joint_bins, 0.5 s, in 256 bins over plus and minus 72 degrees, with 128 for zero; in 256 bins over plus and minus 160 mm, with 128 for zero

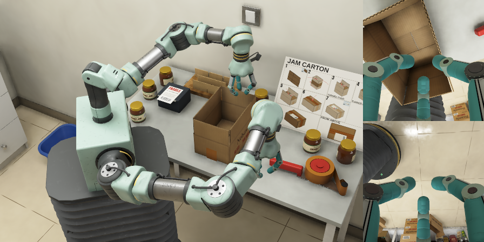R joints 107 40 -83 91 -128 137 -105, 510 -236 273, 0 0 -100, 29 -96 0, 26, tips 0 -21 146, 18 11 146, -18 10 147. L joints 111 31 -93 78 -119 127 -29, 554 192 272, 0 0 -100, 84 -55 0, 30, tips 0 23 147, 20 -11 147, -20 -11 147. Torso joints 304. Base. Camera 153 -1205 1380, 8 75 -65, 98 -17 -7

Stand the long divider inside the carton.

128 124 129 128 130 127 126 47 128 128 128 128 128 128 128 128 128 128 139 129 134 125 130 144 54 128 128 128 128 128 128 128 128 128 128 128 128 128
